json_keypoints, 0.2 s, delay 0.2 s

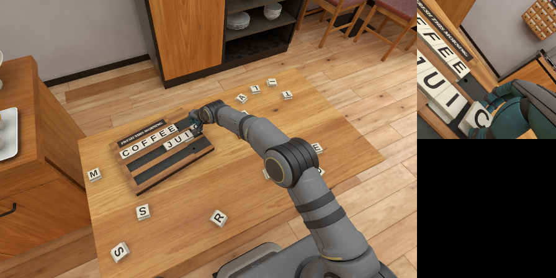R 699 66 53, 0 0 -100, 99 16 0, 31, tips 13 17 104, 20 60 106, 5 60 105. Base. Camera 187 256 794, 49 -24 -84, -43 -90 0
{"arm": {"points": [698.6, 65.8, 173.3, 673.7, 61.4, 53.3, 723.8, 69.7, 53.3], "thumb": [12.7, 16.9, 104.4], "index": [19.8, 60.2, 105.6], "middle": [5.0, 60.2, 105.1]}, "base": [0.0, 0.0, 0.000]}

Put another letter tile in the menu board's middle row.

{"arm": {"points": [697.4, 64.9, 160.8, 681.1, 63.2, 40.5, 716.9, 69.2, 41.1], "thumb": [13.8, 34.4, 100.5], "index": [19.0, 50.9, 103.7], "middle": [4.7, 50.9, 102.2]}, "base": [-0.2, 0.0, 0.000]}
